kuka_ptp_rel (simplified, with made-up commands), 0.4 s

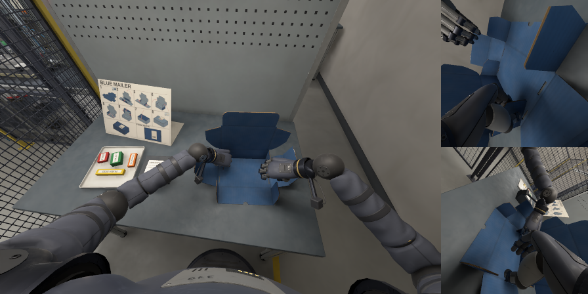R joints 12 46 -26 120 63 -66 -50, 436 -177 120, 30 -4 -95, 13 99 -1, 40, tips 15 20 124, 21 74 125, 4 74 125, -13 75 122, -28 77 109. L joints 33 22 -54 88 43 -51 -58, 555 32 30, 53 10 -84, 3 99 14, 0, tips 16 -42 122, 18 -55 126, 3 -50 124, -12 -46 120, -28 -48 109. Torso joints 824. Base. Head 4 51. Camera 124 4 680, 63 5 -78, 8 -100 0

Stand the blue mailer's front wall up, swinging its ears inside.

R: PTP_REL {A1 -9.84, A2 6.31, A3 1.28, A4 -1.02, A5 4.02, A6 11.17, A7 -18.40}
R: GRIP(39.5)
L: PTP_REL {A1 0.02, A2 -0.06, A3 -0.02, A4 -0.08, A5 -0.02, A6 0.00, A7 0.00}
